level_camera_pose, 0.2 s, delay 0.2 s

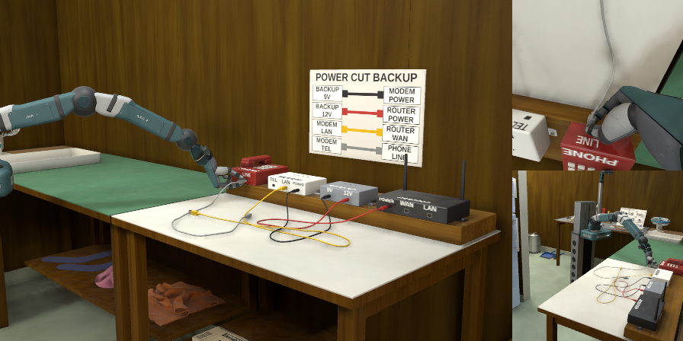R -59 386 2004, 97 17 18, -19 98 7, 0, tips 19 37 124, 17 58 126, 7 45 63. Base. Camera 453, 0 17 99, 100 1 0
R485596751597517518481598507000t500500500i500500500m500500500 B500500500

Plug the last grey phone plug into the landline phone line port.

R481598749596521518477597506000t500515495i502485494m500500501
